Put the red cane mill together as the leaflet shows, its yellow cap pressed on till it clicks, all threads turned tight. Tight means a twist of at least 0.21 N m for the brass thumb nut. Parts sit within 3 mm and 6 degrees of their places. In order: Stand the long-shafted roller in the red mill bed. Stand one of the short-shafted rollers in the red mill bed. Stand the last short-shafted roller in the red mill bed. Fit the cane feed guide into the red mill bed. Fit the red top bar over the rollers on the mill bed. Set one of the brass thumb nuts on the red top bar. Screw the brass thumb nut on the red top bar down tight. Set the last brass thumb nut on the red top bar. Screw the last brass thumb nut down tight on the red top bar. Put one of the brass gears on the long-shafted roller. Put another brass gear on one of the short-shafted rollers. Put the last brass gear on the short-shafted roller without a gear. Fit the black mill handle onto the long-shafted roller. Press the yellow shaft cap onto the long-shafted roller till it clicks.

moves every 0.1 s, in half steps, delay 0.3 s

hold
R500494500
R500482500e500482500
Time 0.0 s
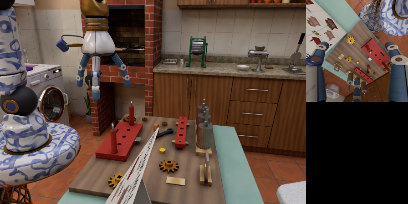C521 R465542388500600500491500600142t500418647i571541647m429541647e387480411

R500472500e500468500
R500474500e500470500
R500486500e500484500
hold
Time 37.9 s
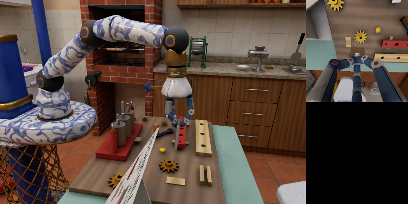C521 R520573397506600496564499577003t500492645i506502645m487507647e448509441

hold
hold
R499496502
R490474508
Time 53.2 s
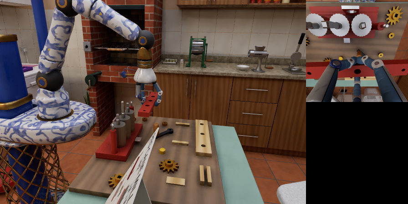C521 R490575450500600501564499577023t500494645i505502644m460524646e419482463

R430476478
R456504487
R480514494
R494510498
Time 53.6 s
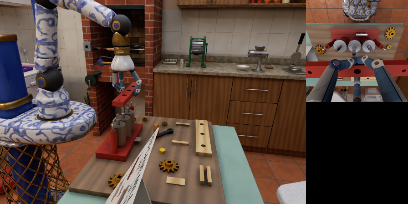C521 R470564444500600501564499577023t500494645i505502644m460524646e398475466

R500504500
R500500500
hold
hold
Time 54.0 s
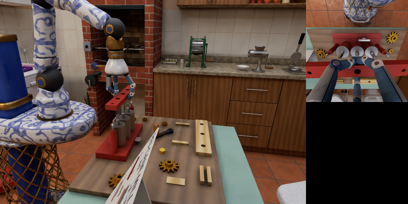C521 R466567443499600501564500577023t500494645i505502644m460524646e394475467

hold
hold
R499492502499500497500
hold
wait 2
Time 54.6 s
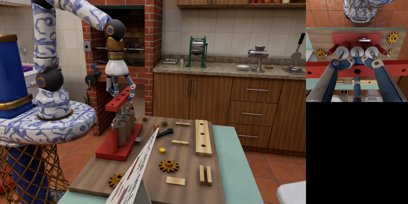C521 R466568443499600501564500577023t500494645i505502644m460524646e395475467

R496498499500502493500
R493506500502502489500
R493514503
R497522501
R500528500
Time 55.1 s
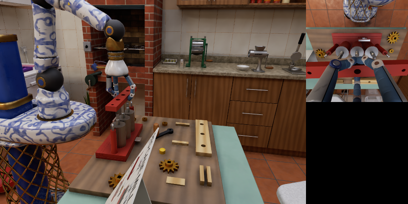C521 R466569443501600501564499577023t500494645i505502644m460524646e394475467

R500528500
R499520502
R500510500
R498502499
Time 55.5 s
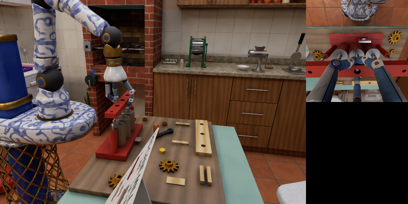C521 R465575443503600502564497576023t500494645i505502644m460524646e395475466

hold
hold
hold
R500496500
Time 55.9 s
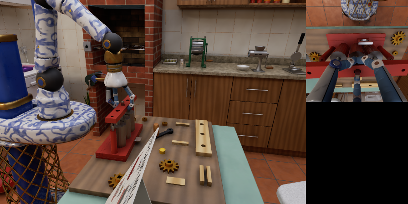C521 R465579443503600502564497576023t500494645i505502644m460524646e397475466

R498500499501502498500
R498502499
R498502499501500498500
R498504499
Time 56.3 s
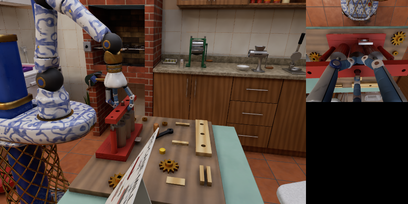C521 R465580443503600502564497576023t500494645i505502644m460524646e397475466

R500504500
R500502500
R498504499
R497504501
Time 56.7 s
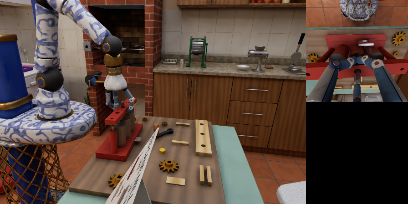C521 R465582443503600503565496576023t500494645i505502644m460524646e399475465

R497504501
R500504500
R500504500
R500502500
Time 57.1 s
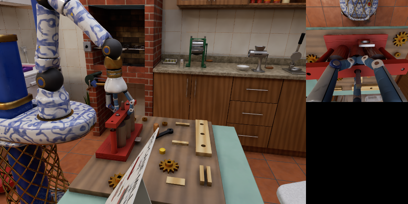C521 R465585443503600503565496576023t500494645i505502644m460524646e400476465

R497502501
R497504501
R500504500
R500508500
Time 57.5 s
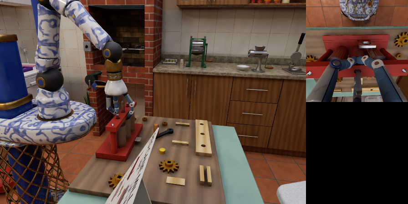C521 R465587443503600503565496576023t500494645i505502644m460524646e402476464

R500492500
hold
R500494500
hold
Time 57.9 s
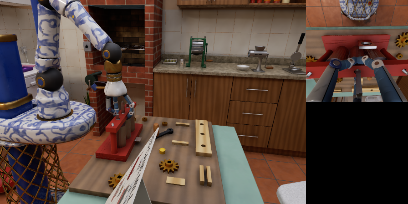C521 R465588443504600502565496576023t500494645i505503644m460525646e402476464

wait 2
R500498500500500500500t500516490i481489485m525485493
R502498501t500505497i494497496m508495499
R503494499t500499500i501500500m499500500
R503490499t500499500i501501500m499501500
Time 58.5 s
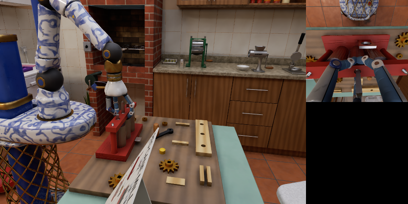C521 R465588443503600503565496576023t500494645i505503644m460524646e402476464

R501474498t500499500i501501500m499501500
R500458500t500499499i501501499m499501500
R500442500t500492499i507505500m495503500
R500434500t500479500i518511501m490505500
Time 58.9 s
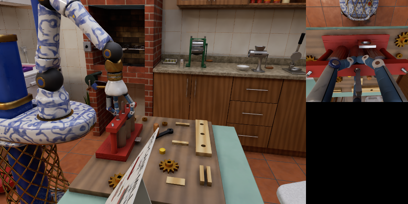C521 R466587443503600503565496576028t500491646i508503645m458525647e402476464

R500444500t500477501i523514502m486507500
R500460500t500475501i523514502m485508500
R501480498t500478501i520512501m484509500
R500494500t500481500i517510500m486508499
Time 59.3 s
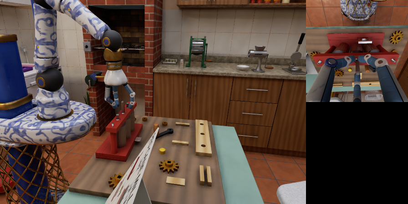C521 R466575443503600502565496576042t500482645i514507645m454528647e396475466

Rt500488500m493504500
Rm499501500
Rm502499500
Rm504498500
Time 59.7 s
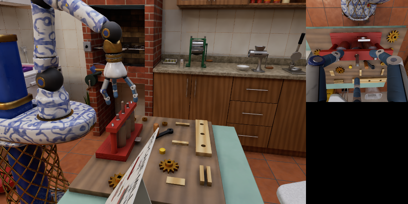C521 R466570443503600503565496576097t500453647i540523647m434538647e393475467

Rm504498500
Rm504498500
Rm503498500
Rm503498500
Rm504498500
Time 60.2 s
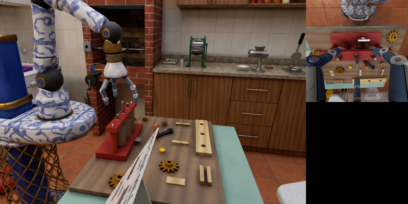C521 R466570443503600503565496576103t500447647i546526646m437537647e394475467

Rm504498500
Rm504497500
Rm504497500
Rm504497500
Rm504498500
Rm504498500
Rm504498500
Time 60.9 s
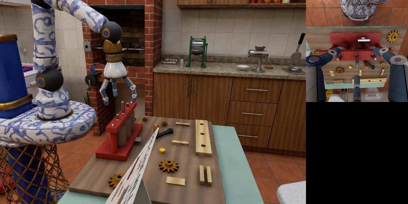C521 R466570443503600503565496576097t500447647i546526646m445532647e394475467

Rm504498500
Rm504497500
R504494505500506500500t500503500i495498500m503498500
R509486518502518501500t500508500i491495500m507496500
R517486539502536501500t500511500i489494500m510494500
R530494562501556503500t500511500i490494500m510494500
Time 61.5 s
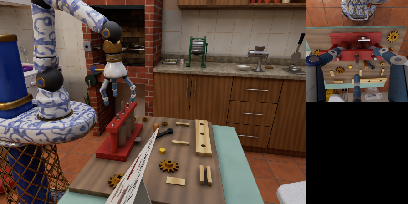C521 R466570443503600503565496576092t500447647i546526646m451528647e394475467

R539504578501570503500t500512500i490494500m510494500
R540514583501574503500t500511500i496497500m511494500
R537520584502576501500t500505500i496497500m511494500
R538524582502576501500t500502499i497498499m503499499
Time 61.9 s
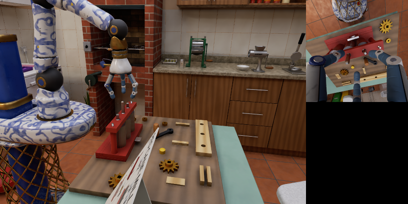C521 R471568453502600502586497550068t500459647i534520647m461522647e395475468

R538530582502576501500t500510497i486492496m511494496
R538536579502576501500t500501500i499500500m501499500
R535542575502576501500t500508498i491495497m512493497
R533550569503576499500t500496502i504503502m498501502
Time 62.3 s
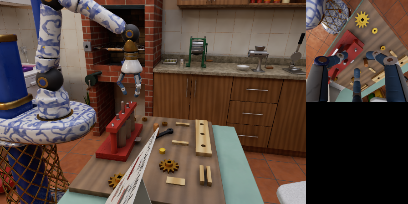C521 R479573472501600501600499495051t500467646i529516646m470517646e403476469

R530560562501576498500t500497501
R524570553500576500500i505503502
R519580540500574500500
R510586521500574500500
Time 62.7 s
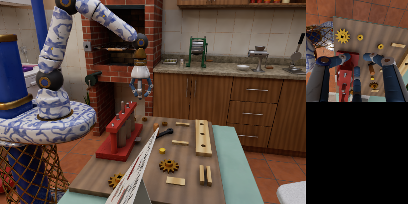C521 R486583488500600501581500442039t500471646i523514645m476514645e415480473

R503580507500564500500
R500562500501544498500
R499540497501526498500
R499520497
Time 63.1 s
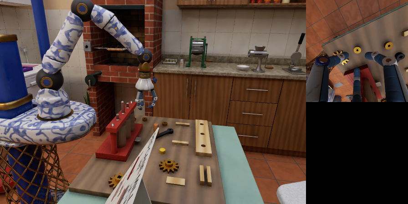C521 R489600496499600500538500408047t500468646i527516646m473516647e427486479

R500508500
hold
hold
R500512500500498500500t500502500i499499500m502499500
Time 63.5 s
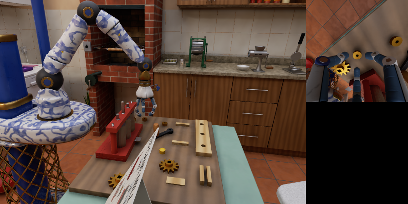C521 R490608496499600500522500403047t500468646i527516646m473516647e432489482

R501524498t500505500i496498500m505497500
R503530499500496500500
R500530500t500504500i496498500m505497500
R500524500t500504500i496498500m505497500
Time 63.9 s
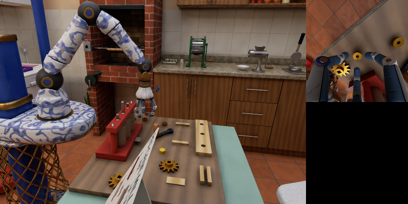C521 R490610496499600500523500403045t500469646i526515646m473515647e433490482

R500514500t500504500i496497500m505497500
R500504500t500504500i496497500m505497500
Rt500504500i496497500m505497500
Rt500504500i496498500m505497500
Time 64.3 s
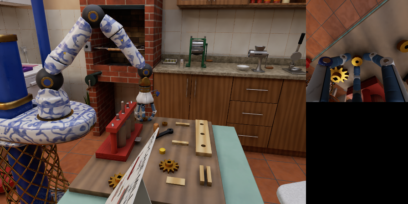C521 R490616496499600500525500403033t500475646i522513646m480512647e437493483

Rt500504500i496498500m503499500
Rt500502499i497498499m504498498
Rt500506497i492495496m509495495
R500498500500498500500t500509496i487493493m514492492
R500486500500486500500t500510495i486493492m514492492
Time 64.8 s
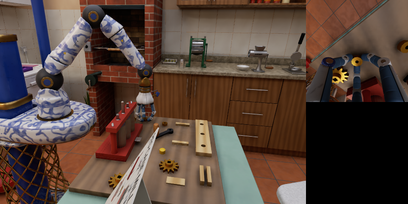C521 R490616496499600500525500403024t500479647i518510647m484509648e437493483

R500472500500472500500
R498466499500454500500i487494494
R499466497500436500500t500509496
R499468497500428500500
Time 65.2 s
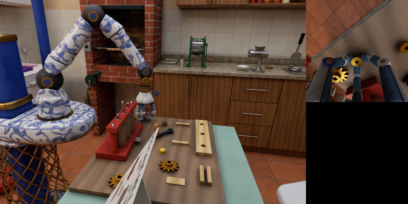C521 R490615496499600500529501404022t500480646i517509646m485509647e436493482

R498470496500428500500
R496470495500428500500
R496470492502428501500
R496470492502428501500
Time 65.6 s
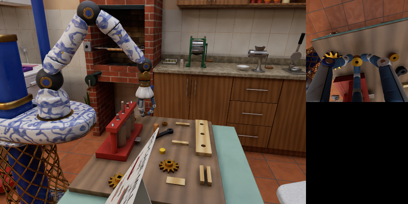C521 R490608495500600500567500426022t500480646i517509646m485509647e433489478

R496470492500428500500
R494470491500426500500
R492470490499426502500
R492472490499428502500
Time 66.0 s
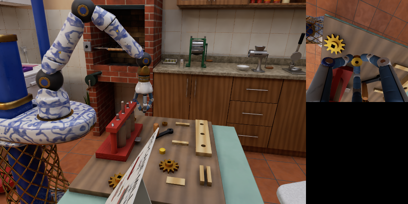C521 R489601494500600501596501472022t500480646i517509646m485509646e429487473

R492472490500428500500
R492474487500428500500
R492474487500428500500i486495493m514491492
R490474486502426501500
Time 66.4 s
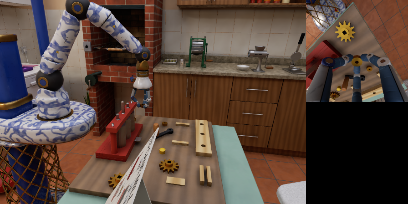C521 R487595492499600500596501528022t500480646i517509646m485509646e425484469

R489474485502426501500
R489476485500428500500
R489476485500428500500
R490476483500426500500
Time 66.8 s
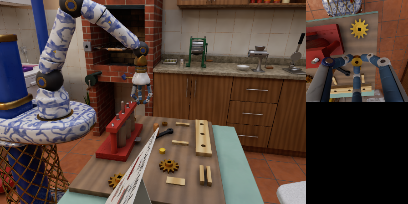C521 R485589489500600500567500574022t500480646i517509646m484508647e421482466

R488478482500426500500i488495494m514492492
R488478482499428502500
R488478482499428502500
R486480481500428500500
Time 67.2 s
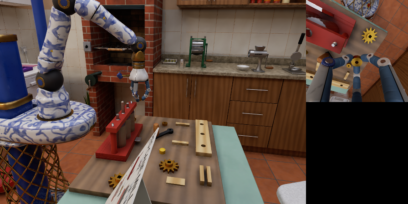C521 R483584486500600501518499598022t500480646i516509646m484508647e416480464

R485482480500428500500
R486482478500426500500
R486482478500426500500
R483486479500428500500
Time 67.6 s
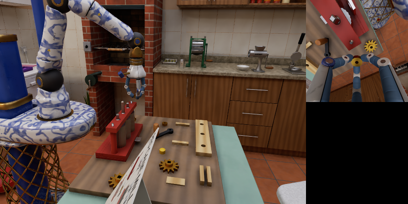C521 R480579482499600500463500593022t500480646i516509646m484508646e411479462

R484490477500430500500
R488500482499440502500
R492508487499456502500
R496514495500476500500
